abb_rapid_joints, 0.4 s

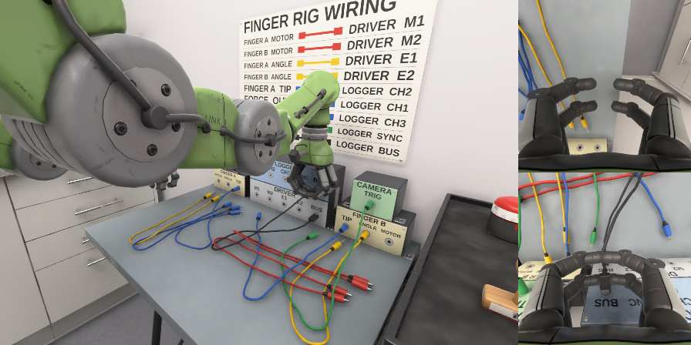R joints -9 32 31 43 130 134 50, 631 -112 102, 0 0 -100, 1 100 0, 0, tips 18 -7 129, 18 3 129, -18 13 129, -18 -13 128. L joints 16 -16 64 62 125 141 18, 463 311 62, 0 0 -100, 1 100 0, 21, tips 18 18 131, 18 -19 130, -18 -18 131, -18 18 131. Torso joints 726. Base. Camera 87 -402 370, 72 61 -32, 65 -76 1
T_ROB_R: MoveAbsJ [-8.7,31.8,31.3,42.7,130.4,133.9,49.5], vmax, fine, tool0;
T_ROB_R: g_MoveTo 0.0;
T_ROB_R: Set_thumb [18.4,-7.1,129.2];
T_ROB_R: Set_index [18.4,3.3,128.9];
T_ROB_R: Set_middle [-18.4,13.5,129.5];
T_ROB_R: Set_ring [-18.4,-13.0,128.3];
T_ROB_L: MoveAbsJ [16.3,-16.5,64.2,61.9,124.8,141.4,18.3], vmax, fine, tool0;
T_ROB_L: g_MoveTo 21.0;
T_ROB_L: Set_thumb [18.5,18.4,130.9];
T_ROB_L: Set_index [18.4,-18.6,130.4];
T_ROB_L: Set_middle [-18.4,-17.9,130.6];
T_ROB_L: Set_ring [-18.4,17.8,130.6];
Set_torso [725.6];
Set_base [0.0,0.0,0.0];

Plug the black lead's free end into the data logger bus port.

T_ROB_R: MoveAbsJ [-8.7,31.4,31.8,42.9,130.1,134.3,49.2], vmax, fine, tool0;
T_ROB_R: Set_thumb [18.4,7.9,117.6];
T_ROB_R: Set_index [18.4,-20.4,109.0];
T_ROB_R: Set_middle [-18.4,-11.9,111.8];
T_ROB_R: Set_ring [-18.4,11.6,111.9];
T_ROB_L: MoveAbsJ [16.3,-16.6,64.3,62.0,124.8,141.5,18.2], vmax, fine, tool0;
T_ROB_L: g_MoveTo 21.2;
T_ROB_L: Set_index [18.4,-18.5,130.5];
T_ROB_L: Set_middle [-18.4,-17.8,130.7];
T_ROB_L: Set_ring [-18.4,17.7,130.6];
Set_base [0.6,0.0,0.1];
